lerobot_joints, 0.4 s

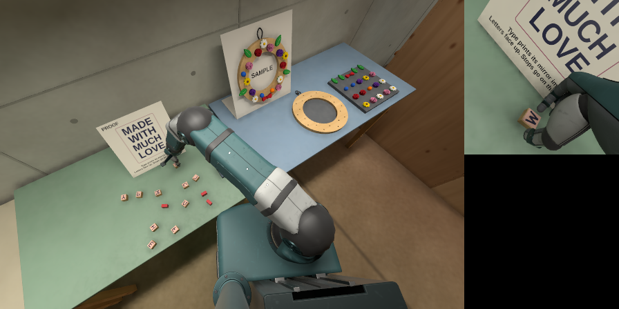R joints -43 73 79 4 6, 486 422 37, -21 -11 -97, 76 61 -23, 20, tips 15 22 124, 15 71 126, 7 44 74. Torso joints 831. Base. Camera 5 168 945, 48 -4 -87, -8 -100 0
{"j1.pos": -43.0, "j2.pos": 72.6, "j3.pos": 79.4, "j4.pos": 4.3, "j5.pos": 5.6, "grip.pos": 21, "thumb_x.pos": 15.1, "thumb_y.pos": 22.3, "thumb_z.pos": 124.2, "index_x.pos": 15.1, "index_y.pos": 71.0, "index_z.pos": 125.6, "middle_x.pos": 6.5, "middle_y.pos": 43.8, "middle_z.pos": 74.3, "t1.pos": 831.2, "forward.pos": 0.0, "left.pos": 0.0, "turn_left.pos": 0.0}

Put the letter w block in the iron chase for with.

{"j1.pos": -43.4, "j2.pos": 74.9, "j3.pos": 77.6, "j4.pos": 3.6, "j5.pos": 5.9, "grip.pos": 9, "thumb_x.pos": 15.2, "thumb_y.pos": 28.8, "thumb_z.pos": 124.2, "index_x.pos": 15.2, "index_y.pos": 60.6, "index_z.pos": 125.6, "middle_x.pos": 6.5, "middle_y.pos": 44.0, "middle_z.pos": 74.4, "t1.pos": 831.3, "forward.pos": 0.0, "left.pos": 0.0, "turn_left.pos": 0.0}
